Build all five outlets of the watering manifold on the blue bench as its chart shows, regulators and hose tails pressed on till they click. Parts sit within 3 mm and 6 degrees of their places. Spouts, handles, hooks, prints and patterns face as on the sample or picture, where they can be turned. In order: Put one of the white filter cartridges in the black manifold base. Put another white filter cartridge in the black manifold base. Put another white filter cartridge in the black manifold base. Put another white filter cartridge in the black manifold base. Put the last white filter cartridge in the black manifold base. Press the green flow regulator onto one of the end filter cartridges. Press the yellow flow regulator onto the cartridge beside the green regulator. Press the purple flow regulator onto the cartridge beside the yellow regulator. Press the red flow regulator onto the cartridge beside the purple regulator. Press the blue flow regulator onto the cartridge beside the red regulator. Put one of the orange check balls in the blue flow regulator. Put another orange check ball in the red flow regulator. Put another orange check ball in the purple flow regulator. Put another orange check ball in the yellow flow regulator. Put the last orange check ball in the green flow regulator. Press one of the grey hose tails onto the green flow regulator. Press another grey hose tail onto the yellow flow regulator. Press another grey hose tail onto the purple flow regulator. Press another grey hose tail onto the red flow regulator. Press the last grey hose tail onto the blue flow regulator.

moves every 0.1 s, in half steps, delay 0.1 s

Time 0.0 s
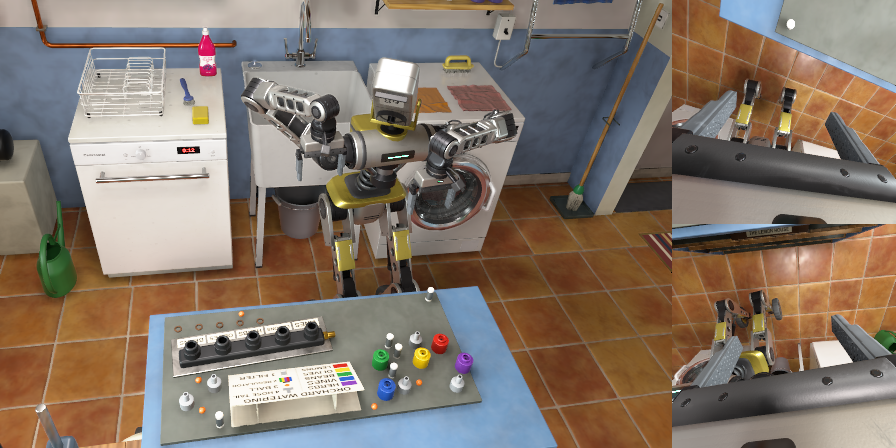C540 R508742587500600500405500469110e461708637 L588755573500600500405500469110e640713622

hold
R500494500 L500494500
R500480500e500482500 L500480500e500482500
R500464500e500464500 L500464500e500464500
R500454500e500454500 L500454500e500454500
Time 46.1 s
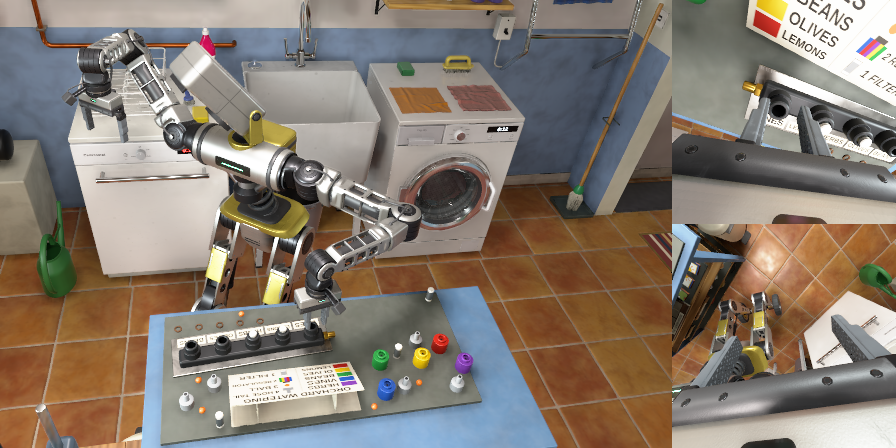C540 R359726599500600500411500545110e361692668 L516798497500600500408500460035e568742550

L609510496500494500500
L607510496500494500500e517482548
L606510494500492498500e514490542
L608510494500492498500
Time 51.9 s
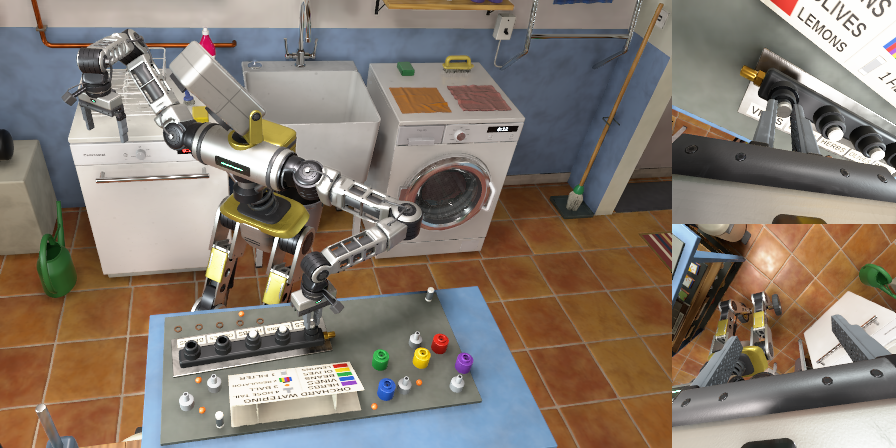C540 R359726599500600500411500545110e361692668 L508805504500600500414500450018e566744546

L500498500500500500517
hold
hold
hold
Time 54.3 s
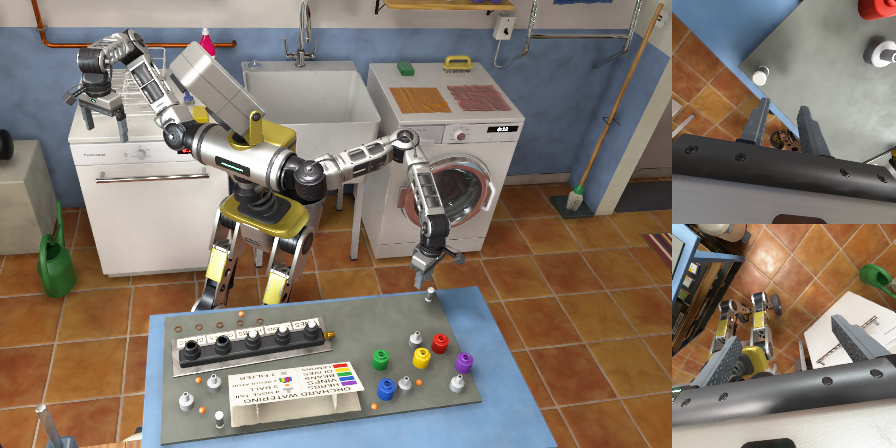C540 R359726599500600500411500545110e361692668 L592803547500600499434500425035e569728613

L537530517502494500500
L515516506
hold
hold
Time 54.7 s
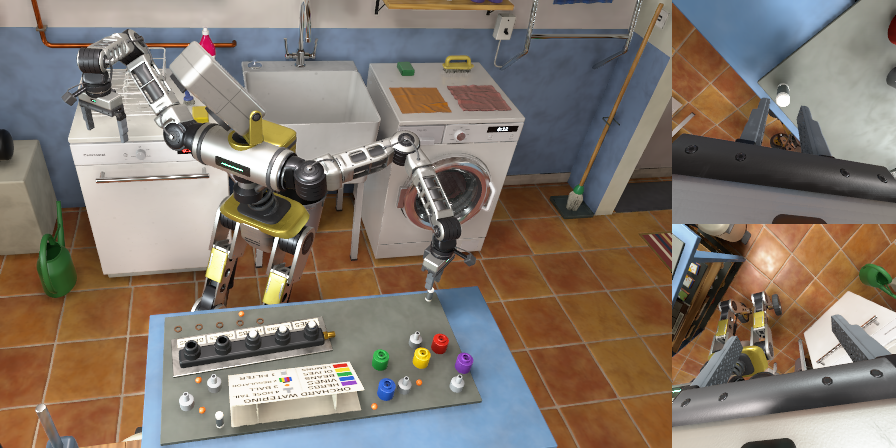C540 R359726599500600500411500545110e361692668 L597807549500600500436500423035e570730612

hold
L500518500e502514502
L500536502
L500536500
L500524500
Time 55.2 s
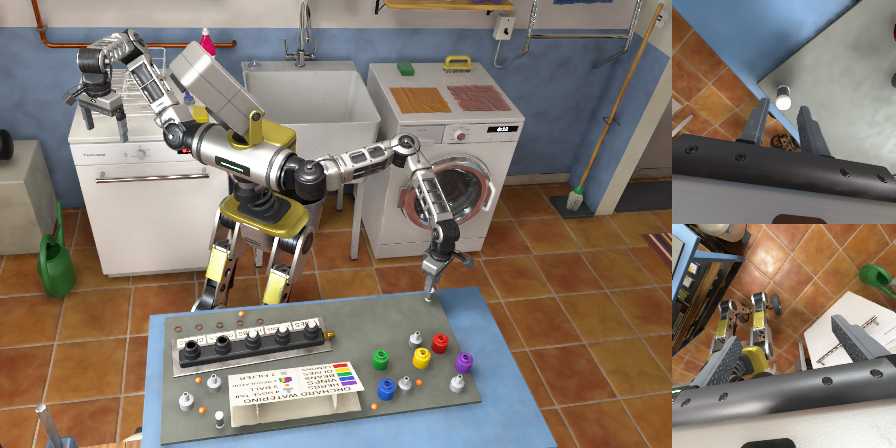C540 R359726599500600500411500545110e361692668 L597812550500600500436500423035e571733611

hold
L500502500
L500500500
hold
L500500500500500500479
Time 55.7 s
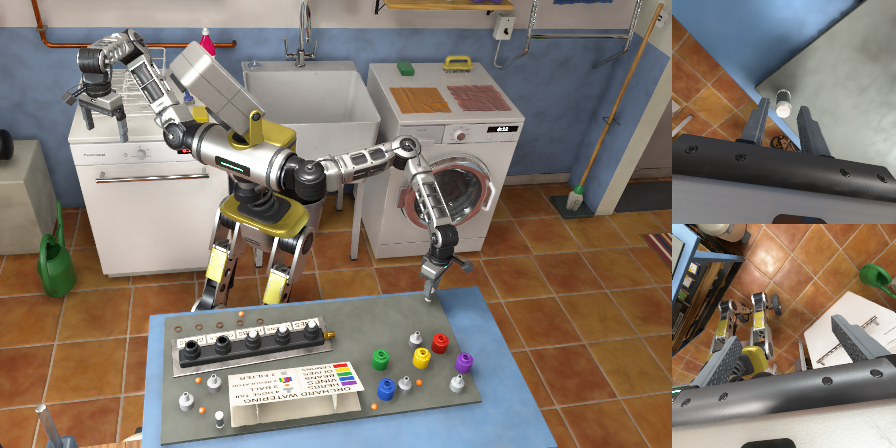C540 R359726599500600500411500545110e361692668 L597814549500600500436500423035e571733611

hold
hold
hold
L498496500
L496472499500500500494
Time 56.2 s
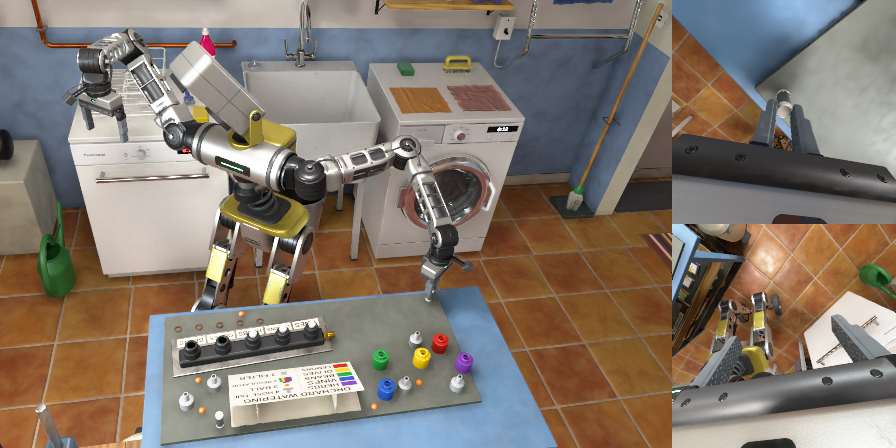C540 R359726599500600500411500545110e361692668 L597814549500600500436500423018e571733611

L485446494
L455442482
L425452469e494478503
L409468461e501486490
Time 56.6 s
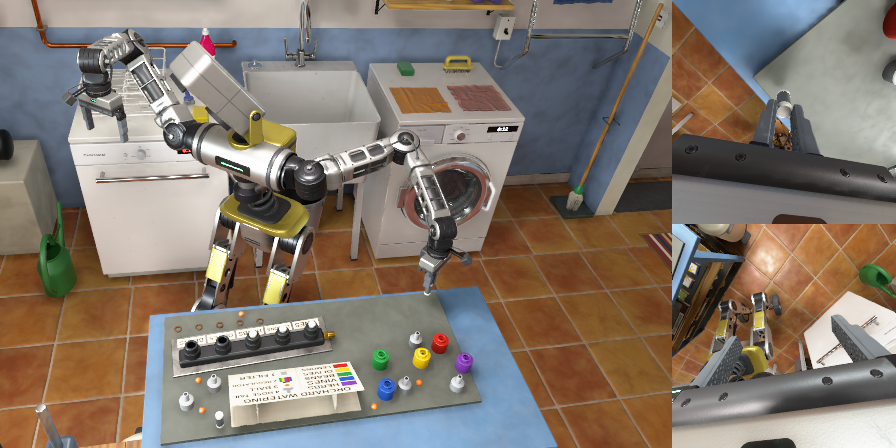C540 R359726599500600500411500545110e361692668 L590804547500600500436500423018e569727612

L403480458e505488481
L398486456e510492470
L398488456
L399488458
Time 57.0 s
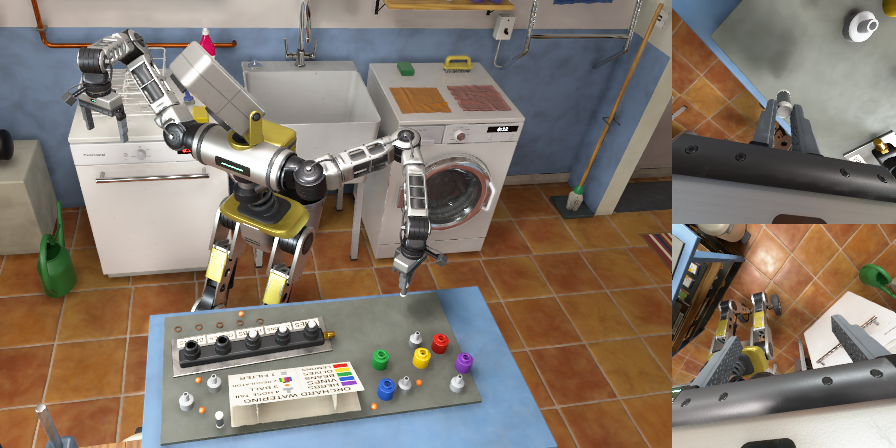C540 R359726599500600500411500545110e361692668 L569799538501600500436501423018e571725606

L401488458
L400488456
L398488456e517514421
L399488458e513522413
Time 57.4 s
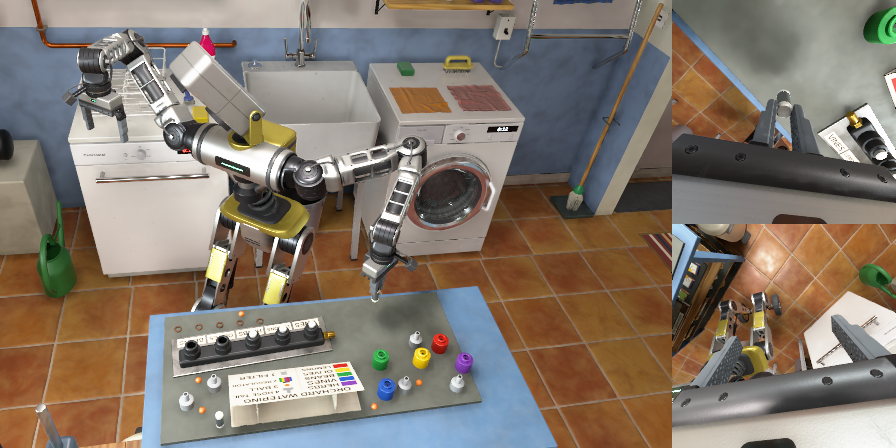C540 R359726599500600500411500545110e361692668 L547797529501600501436501423018e574726591

L401488458e508526404
L401488458e501534395
L398488456
L400488456
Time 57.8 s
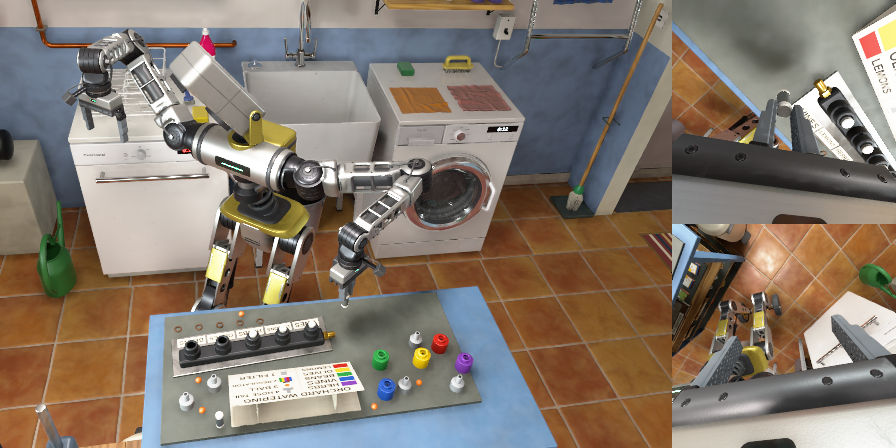C540 R359726599500600500411500545110e361692668 L525794520500600500436501423018e574733568

L401488458
L399488458
L399488458
L398488456
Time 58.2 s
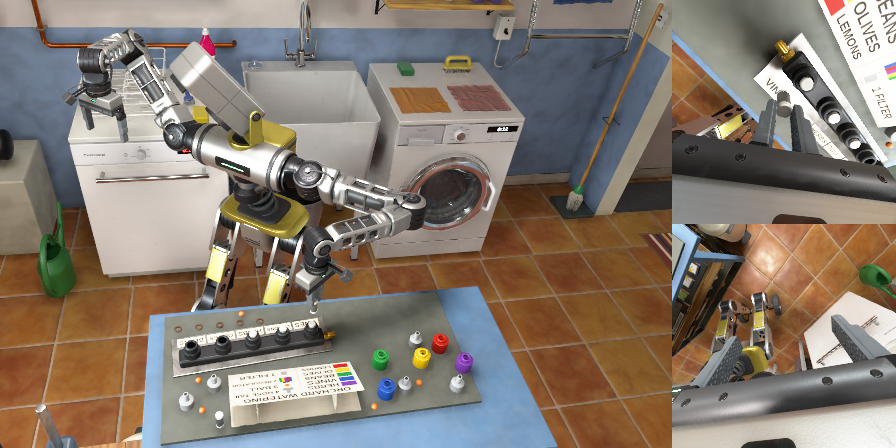C540 R359726599500600500411500545110e361692668 L503791511500600501436501423018e564745542

L399488458e419538405
L399488458
L399488458
L399490458e403510436
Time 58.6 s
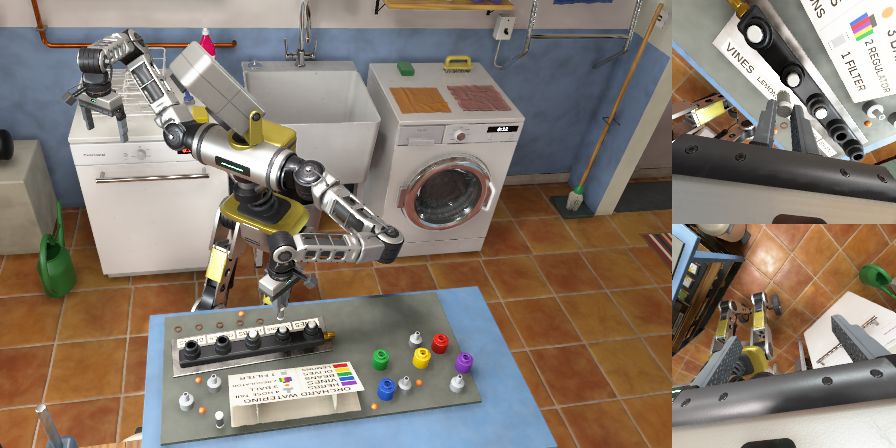C540 R359726599500600500411500545110e361692668 L481789502500600501437501423018e544752523

L399492458e407480445
L401498458e408476455
L405508460e410488465
L425528469
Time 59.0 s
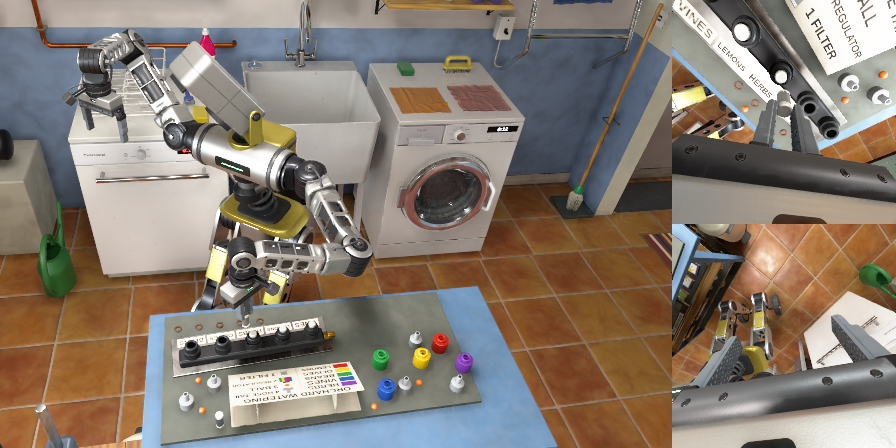C540 R359726599500600500411500545110e361692668 L459787493501600501436501423018e523749512

L450540479
L478528489
L493510497
hold
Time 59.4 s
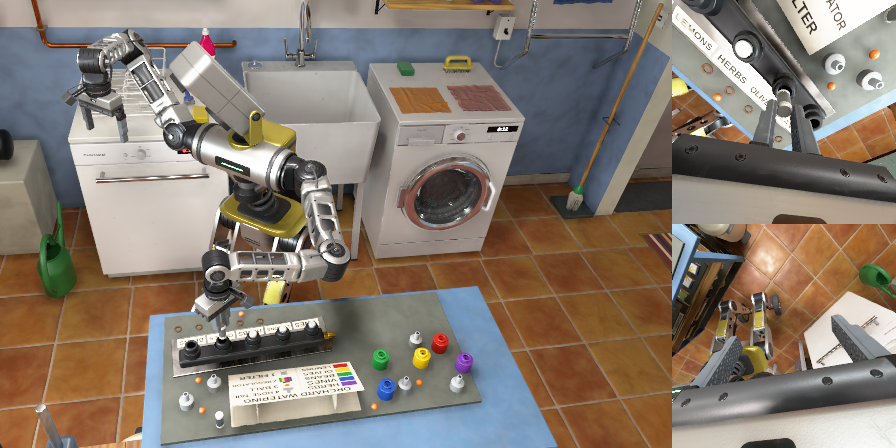C540 R359726599500600500411500545110e361692668 L450793489500600500436501423018e517751511

L500500500
L500502500
L500508500
L500516500
L500518500
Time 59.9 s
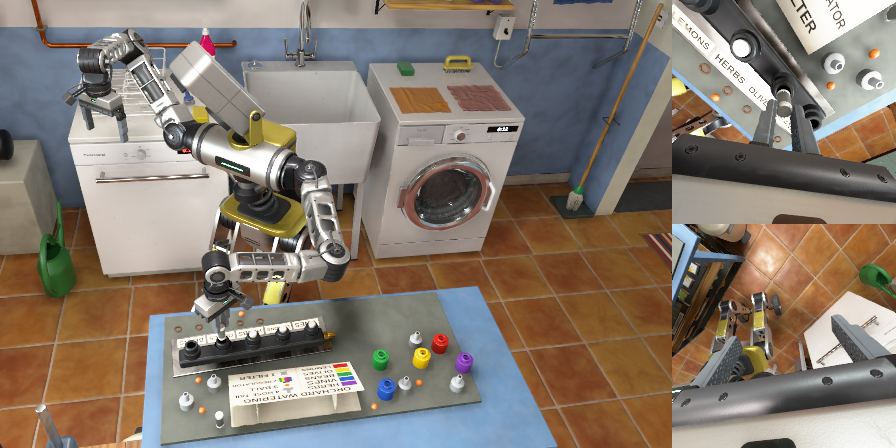C540 R359726599500600500411500545110e361692668 L450795489500600500436500423018e517752511

L500518500
L500522500
L500526500
L502528500
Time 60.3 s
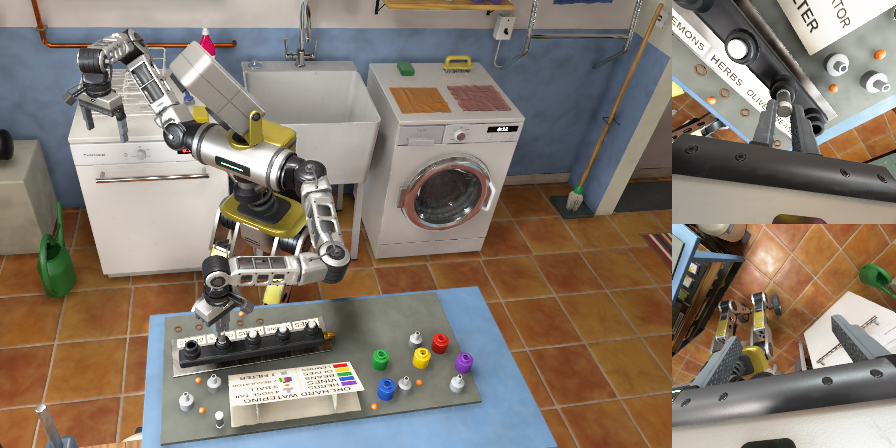C540 R359726599500600500411500545110e361692668 L450799489500600500436500423018e517754512

L500528500
L500524500
L500516500
L500508500
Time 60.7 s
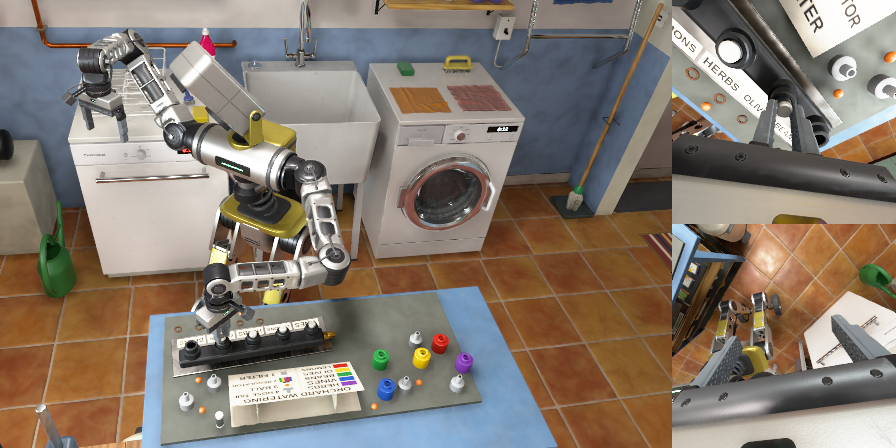C540 R359726599500600500411500545110e361692668 L450805489500600500436500423018e518756512

hold
hold
L500500500500500500516
hold
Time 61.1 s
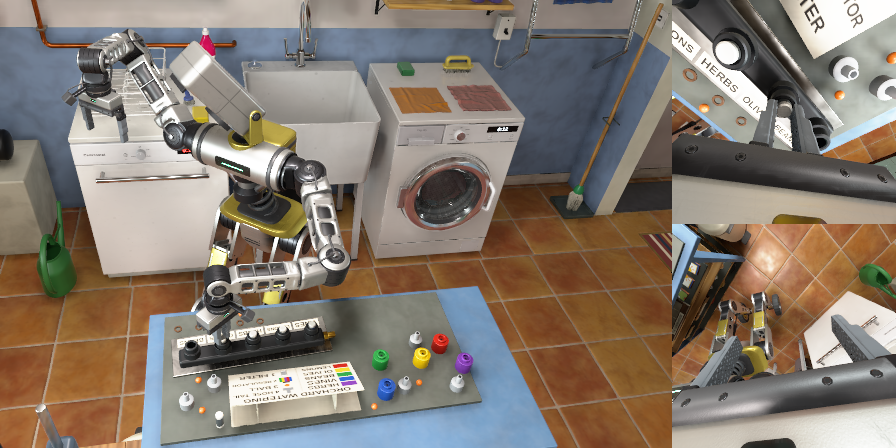C540 R359726599500600500411500545110e361692668 L450805489500600500436500423023e518756512

hold
hold
L500498500
L500482500
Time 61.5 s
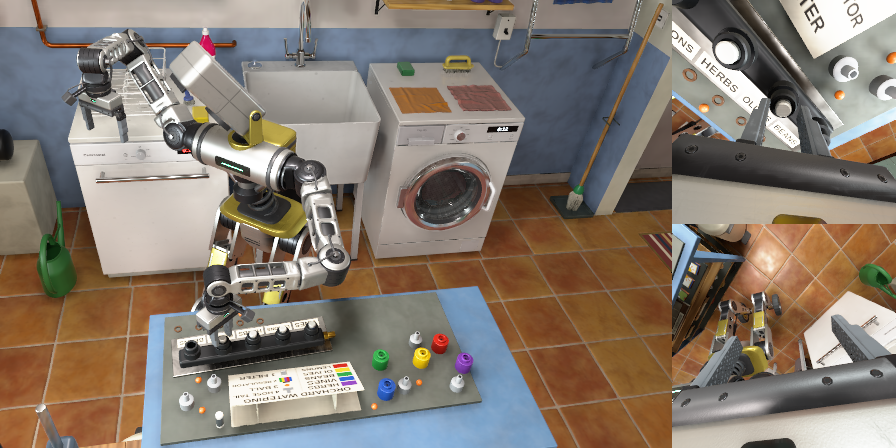C540 R359726599500600500411500545110e361692668 L450805489500600500436500423034e518756512

L500464500
L500456500
L500458500
L500476500
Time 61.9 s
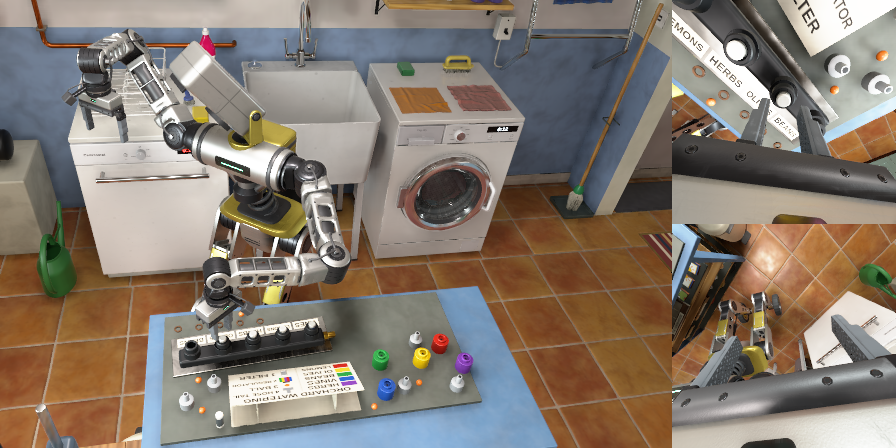C540 R359726599500600500411500545110e361692668 L450797489500600500436500423034e518753511

L500492500
hold
hold
B500500495
B500500482
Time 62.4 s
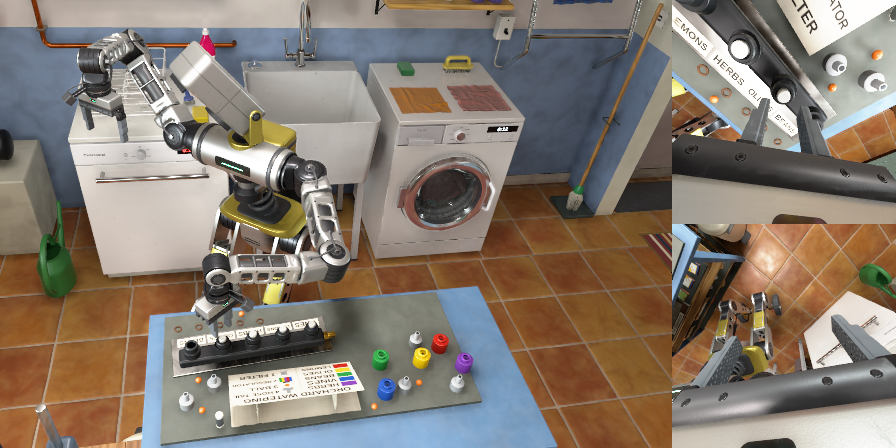C540 R359726599500600500411500545110e361692669 L449796489500600500436500423034e517752511

L498500500 B500500464
R498500502 L496500501 B500500449
B500500441
R500500502 L498500500 B500500440
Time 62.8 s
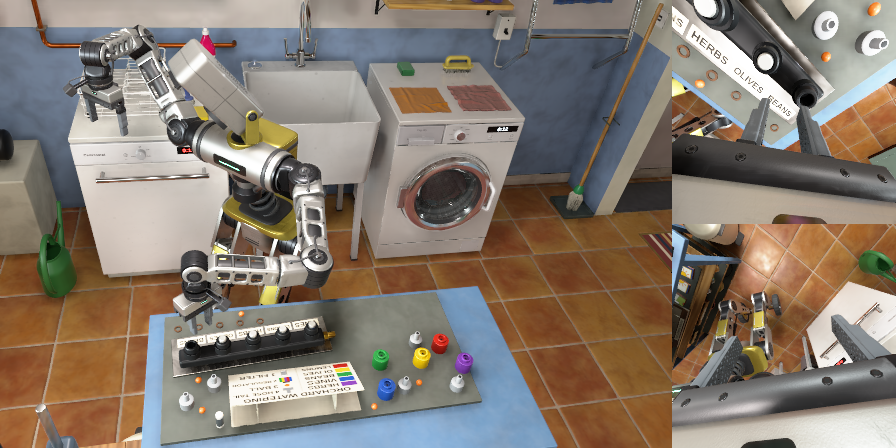C540 R357726614500600500418500557110e369692682 L431796491500600500426500433034e501752504

B500500447
B500500461
L502500500 B500500479
R500500498
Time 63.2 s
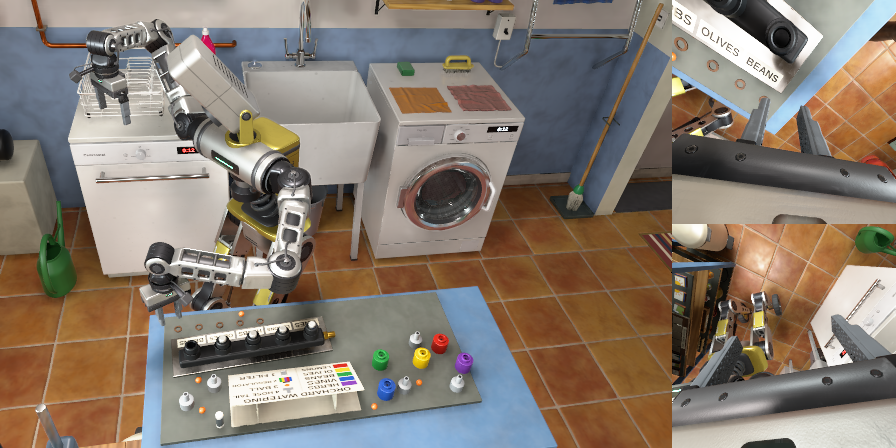C540 R357726626500600500426500567110e377692692 L415796496500600500418500442034e486752500

L504500497
R500500498
hold
hold
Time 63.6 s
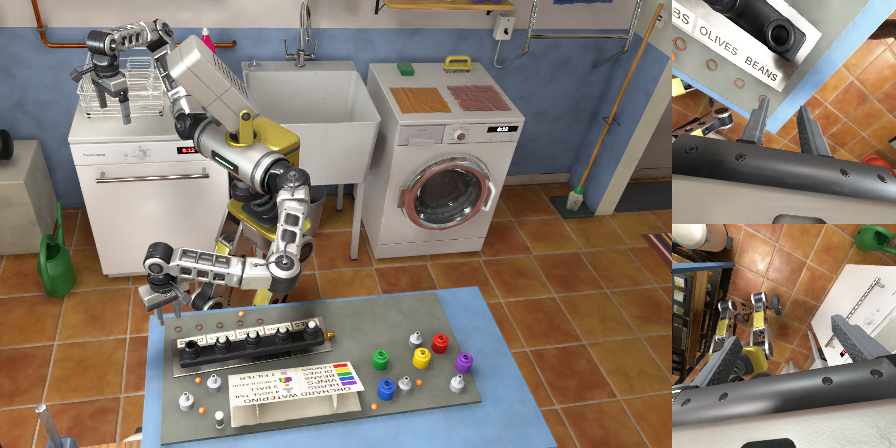C540 R357726626500600500425500567110e377692692 L416796495500600500418500442034e487752500

L517504475500486500500
L535506450500472500500
L545508435500466500500
L547508432500462500500
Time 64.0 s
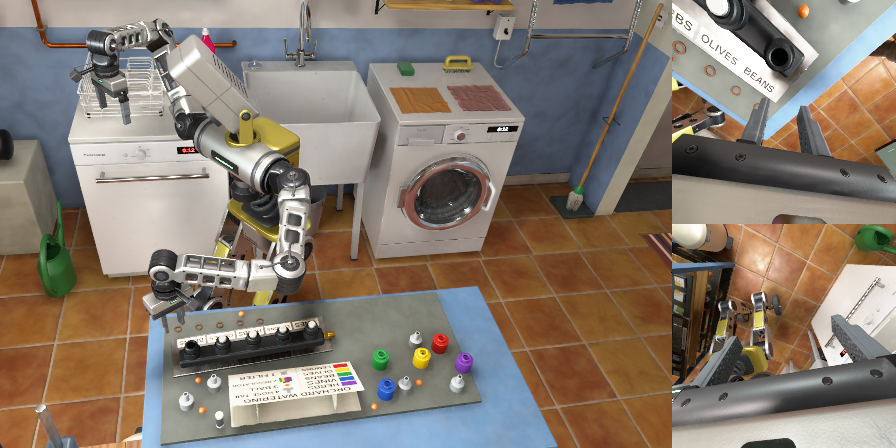C540 R357726626500600500425500567110e377692692 L422797487500600500429500429034e492752499

L546508430500462500500
L548508430498462500500
L548508430498462500500
L548508430500460500500
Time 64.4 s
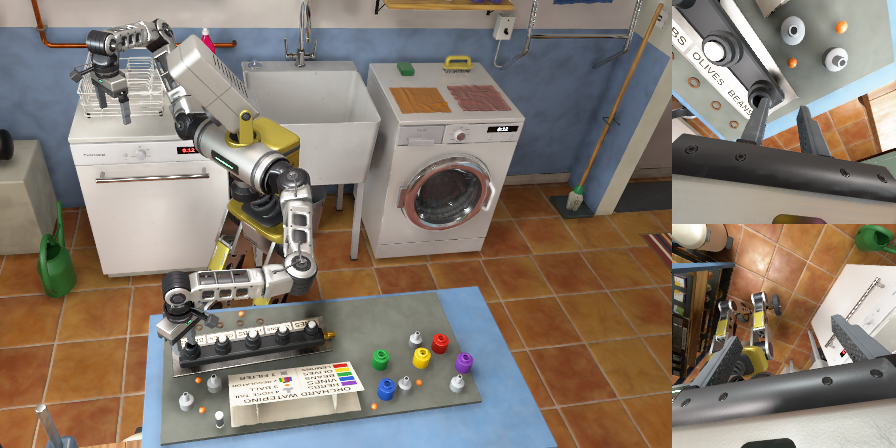C540 R357726626500600500425500567110e377692692 L432799471500600500453500412034e498752500

L548508430500462500500
L546508430500462500500
L546508430500462500500
L546508430498462500500
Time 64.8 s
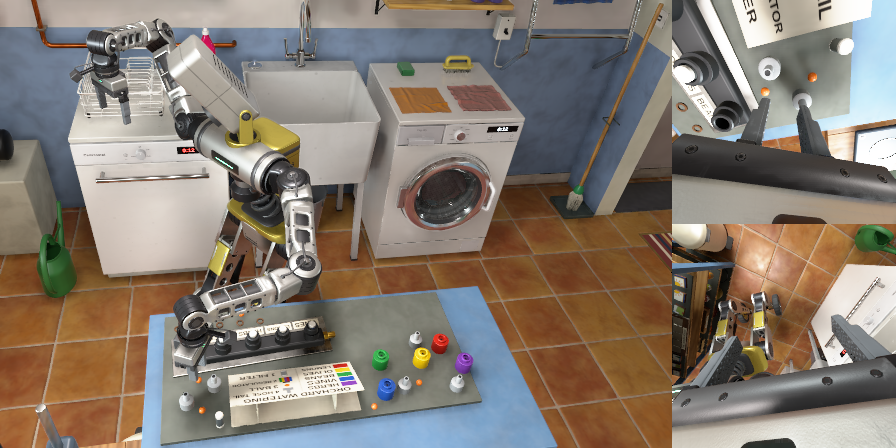C540 R357726626500600500425500567110e377692692 L442801456500600501480501402034e499752500

L547510432498462498500
L545514435500462498500
L538528444498464500500
L530536455498468500500
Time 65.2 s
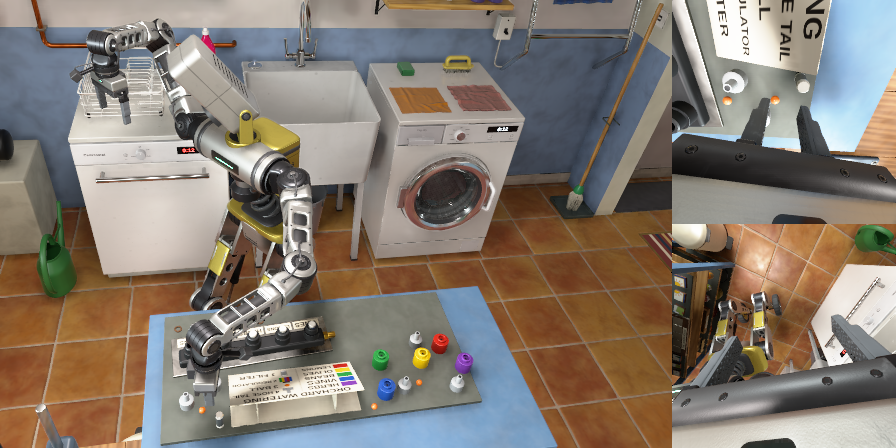C540 R357726626500600500425500567110e377692692 L452804442500600500509500400034e495752500

L517526475500482500500
hold
L500500500
hold
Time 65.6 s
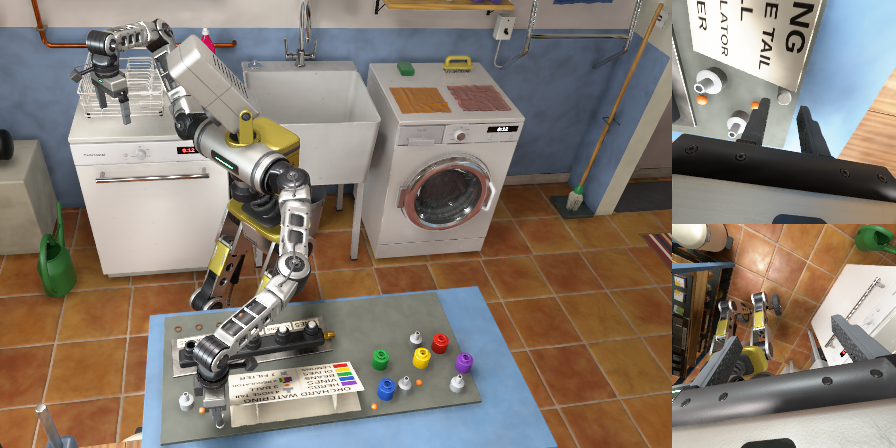C540 R357726626500600500425500567110e377692692 L454808439500600500517501401034e493753499

hold
hold
L500518498
L500534498
L500534500
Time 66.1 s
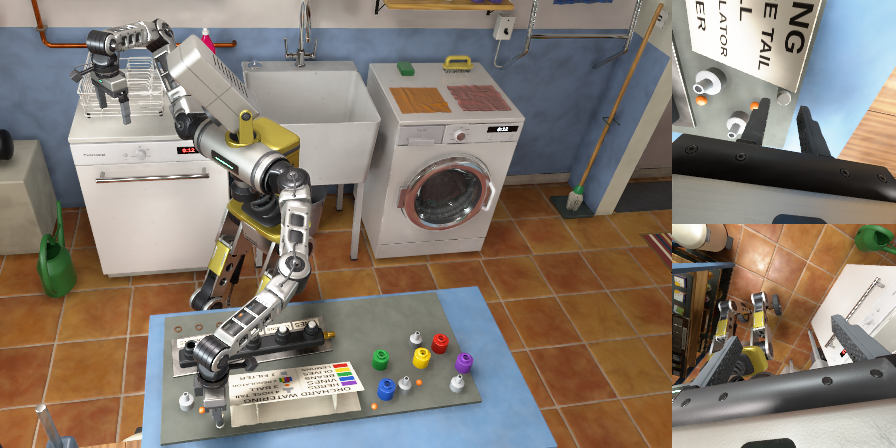C540 R357726626500600500425500567110e377692692 L454810439500600500517500401034e492754500

L500524500
L500512500
hold
hold
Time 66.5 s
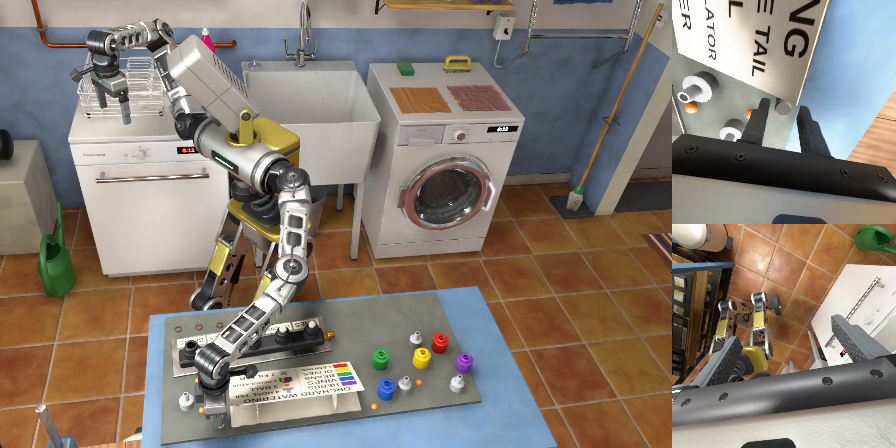C540 R357726626500600500425500567110e377692692 L454814439500600500516500401034e492755500

L500500500500500500480
hold
hold
hold
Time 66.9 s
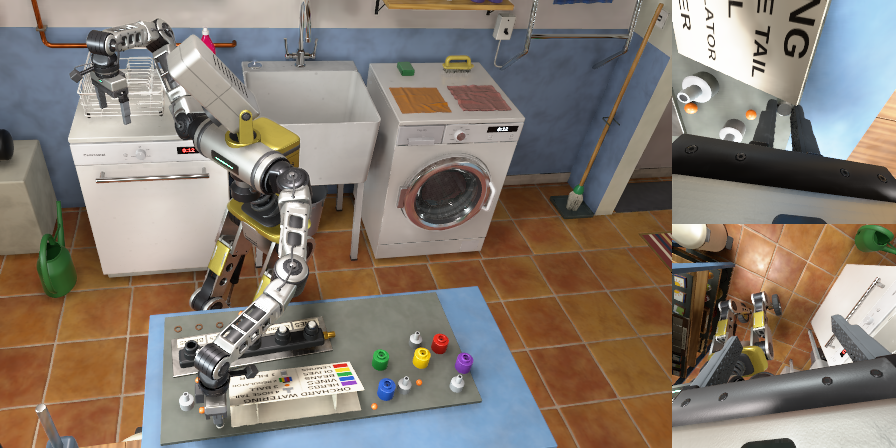C540 R357726626500600500425500567110e377692692 L454814439500600500516500401018e492755500

L500496500
L497472507500502500494
L490448518500508500500
L476444544500522500500
L462452570500532500500
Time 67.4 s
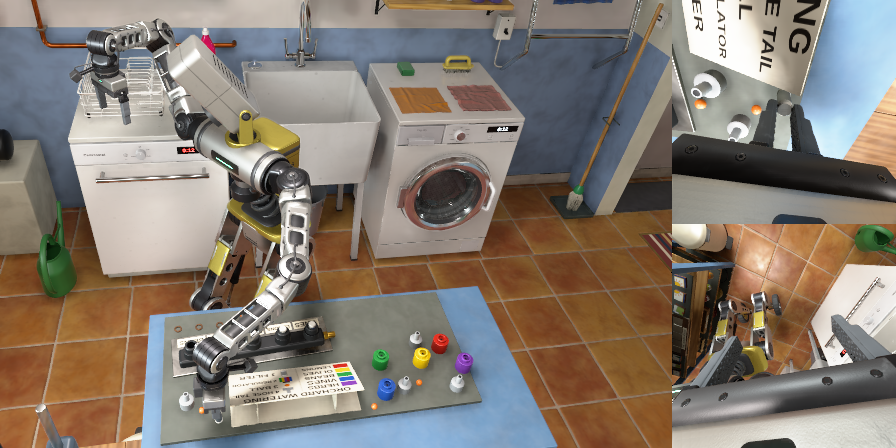C540 R357726626500600500425500567110e377692692 L452807441500600500512500401018e497753500

L456460585500536500500
L454462588502538500500
L452464588502538500500
L453466590502538500500
